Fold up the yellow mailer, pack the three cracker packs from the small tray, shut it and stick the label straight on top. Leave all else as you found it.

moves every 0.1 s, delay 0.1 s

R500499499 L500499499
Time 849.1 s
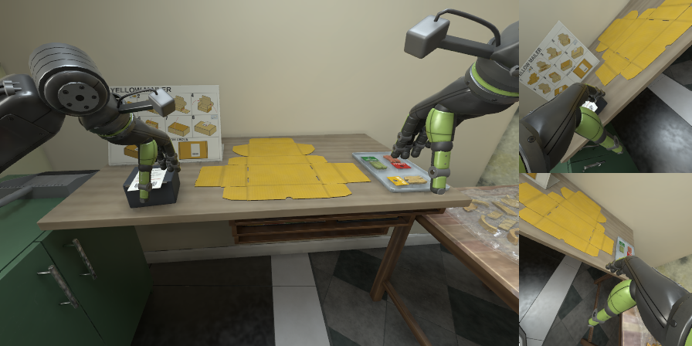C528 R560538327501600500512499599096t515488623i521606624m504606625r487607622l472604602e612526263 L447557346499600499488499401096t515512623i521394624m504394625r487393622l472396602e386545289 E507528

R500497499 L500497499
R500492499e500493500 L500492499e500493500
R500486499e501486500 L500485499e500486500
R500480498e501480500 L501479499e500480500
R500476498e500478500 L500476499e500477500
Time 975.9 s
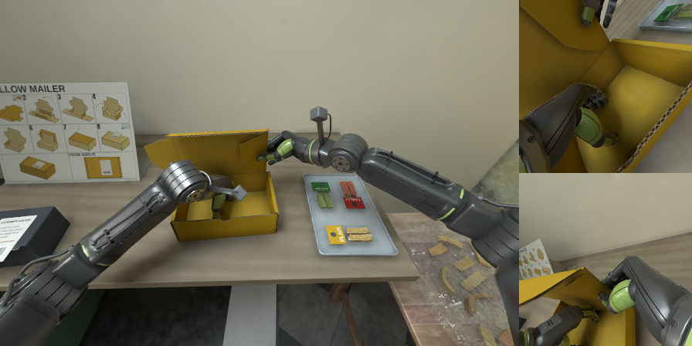C541 R499587367411547501501500600000t514532622i521545624m503549625r488554620l473549609e600577293 L473621348500600501475501403062t514494624i521417625m504418625r488418622l473413609e408600283 E497541

Rt505533484m502485491r500499500 Lm500498500
R498502499
hold
hold
hold
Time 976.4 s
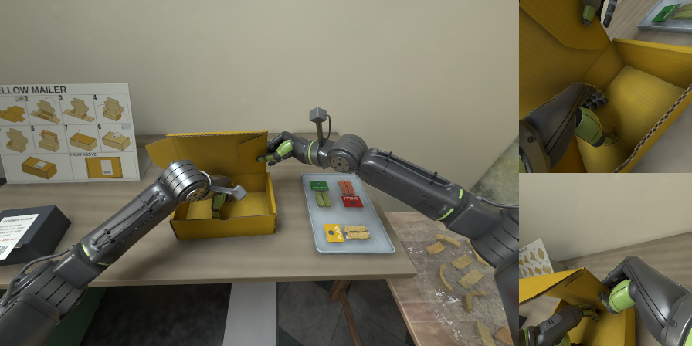C541 R498587368412547501501500600000t514532622i521545624m505548624r488553620l473549609e598577295 L472621349500600500475500403061t512493624i521417625m504417625r487416622l473413609e407600285 E497541

R491501499500494500500t504527489i497481489m500489494r500499500 L499506500
R485501499499488500500t501511497i499492497m500496498 L499510500
R487501496499490500500t500499500i500501500m500501500r500501500l500501500 L500512500
R493501492t500497500i500504501m499503500r500503500l500503500
R497501491t501496500i500506501m500504500r500505500l500505500 Lt506494501
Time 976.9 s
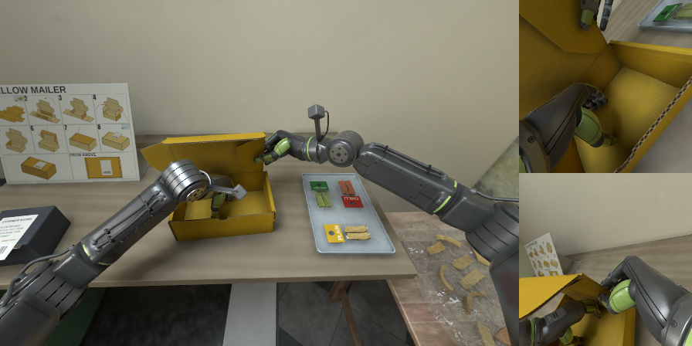C541 R496587367412547491490500599003t512530623i521546624m505550625r488554620l473550609e596576297 L472621349500600501475500403062t509494624i521417625m504417625r487417622l473413609e407600284 E497541

R500501493t502487501i500523501m499518501r500515501l499519501 Lm500500501
R502501494t504473500i501541498m499531499r499531500l499529501
R504502496t504470499i500540494m499536496r500530500l499524501 Lt506493501i500501501
R507502500t502483499i499525495m499527495r500519500l500517499 Li500501500
R508500502t501498501i500503501m500506500r500502501l501509499
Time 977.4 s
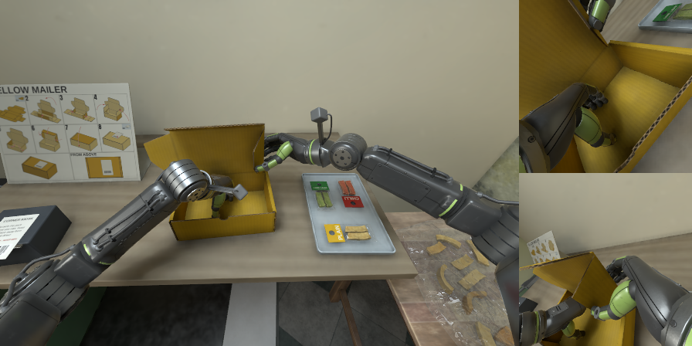C541 R497587365412547490489500599073t516500623i521589622m504587623r487587621l472580611e599576296 L472621349500600501475501403062t509494624i521417625m504417625r487416622l473413609e407600285 E497541

R509500501t499505501i500494503m500495502l501505499
R509500500t499505501i500493503m500492503
R506500500i500496501r500498500
R502499500m500498501 Lt506494500
Rt500501500 Li500499500m500499500
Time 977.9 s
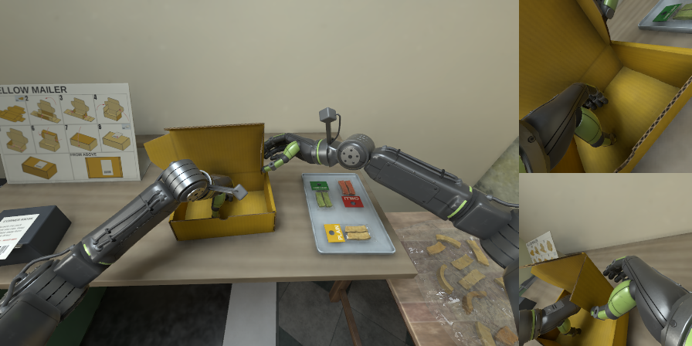C541 R501587365412547490489500599067t515503624i521585625m504585625r487585622l473587609e601576294 L472621349500600501475501403062t509494624i521418625m504417625r487416622l473413609e407600285 E497541

Lt506495501
hold
Rt500499500i500503501m500501500r500499500
Rt500494500i501510501m501507500r500484495l500495501
Rt500488500i502515501m501514501r501462478l504469494
Rt500487499i502514499m502518500r502461459l507453473
Rt500491498i502510497m502514499r503475457l505462455
